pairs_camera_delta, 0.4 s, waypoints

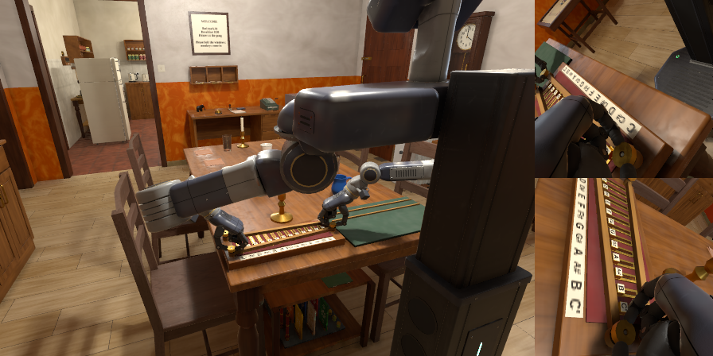R 237 176 1103, 2 93 36, -99 -4 16, 11, tips 17 28 107, 18 64 108, 7 45 63, -10 42 56, -22 42 51. L -113 233 969, 2 93 37, -100 0 6, 11, tips 18 -28 107, 18 -64 108, 6 -45 63, -10 -42 56, -22 -42 51. Base. Camera 1375, -1 -93 -36

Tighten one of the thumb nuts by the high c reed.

R: position x=+1 y=+0 z=+0 rotation rx=+0.6 ry=+30.8 rz=+12.2 grip=-11 thumb thumb_x=+0 thumb_y=+4 thumb_z=-2 index index_x=+1 index_y=-7 index_z=-3 middle middle_x=+0 middle_y=+0 middle_z=+0 ring ring_x=+0 ring_y=+0 ring_z=+0 little little_x=+0 little_y=+0 little_z=+0 | L: position x=+2 y=+1 z=-2 rotation rx=+0.0 ry=+30.4 rz=+12.2 grip=-11 thumb thumb_x=+0 thumb_y=-6 thumb_z=-3 index index_x=+1 index_y=+6 index_z=-3 middle middle_x=+0 middle_y=+0 middle_z=+1 ring ring_x=+0 ring_y=+1 ring_z=+1 little little_x=+1 little_y=+1 little_z=+1 | base forward=+0 left=+0 turn_left=+0.0
